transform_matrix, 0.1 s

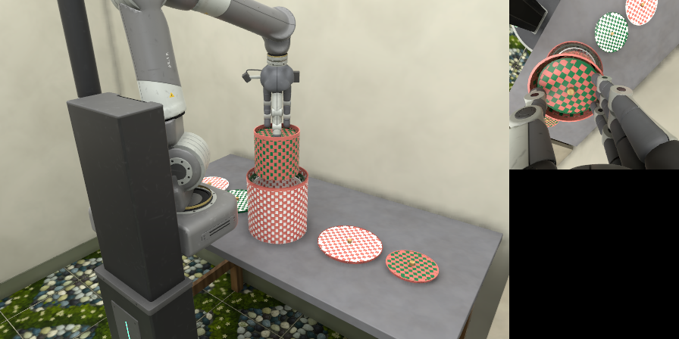R 447 7 368, 11 9 -99, 80 59 14, 88, tips 0 -98 173, 30 3 187, 0 13 189, -30 3 187. Base. Camera -487 -698 718, 69 60 -41, 64 -77 -3
matrix: -0.596 0.796 0.106 0.447 0.803 0.589 0.091 0.007 0.010 0.139 -0.990 0.368; gripper: 0.088; thumb: 0.000 -0.098 0.173; index: 0.030 0.003 0.187; middle: 0.000 0.013 0.189; ring: -0.030 0.003 0.187
base: 0.000 0.000 0.000

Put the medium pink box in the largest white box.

matrix: -0.596 0.796 0.104 0.446 0.803 0.589 0.090 0.007 0.010 0.137 -0.990 0.365; gripper: 0.111; thumb: 0.000 -0.114 0.163; index: 0.029 0.013 0.189; middle: 0.000 0.020 0.191; ring: -0.028 0.013 0.190
base: 0.000 0.000 -0.001
